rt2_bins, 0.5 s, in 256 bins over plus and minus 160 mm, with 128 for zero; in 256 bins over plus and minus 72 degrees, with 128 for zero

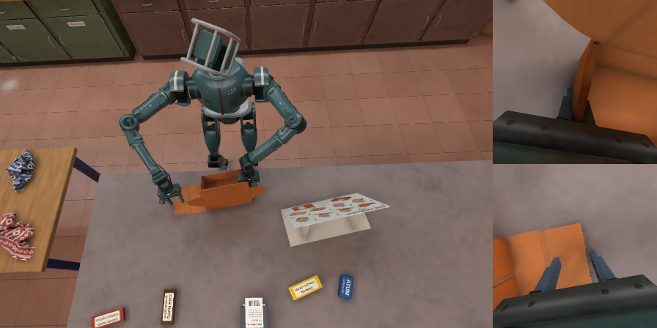R 583 -263 26, 28 15 -95, 18 -98 -10, 54. L 522 131 24, 30 5 -95, 16 -99 0, 9. Base. Camera 1013 160 1414, -42 -3 -91, 2 100 -4

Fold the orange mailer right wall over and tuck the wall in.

0 126 146 141 128 128 126 131 128 128 128 128 128 128 255 128 128 128
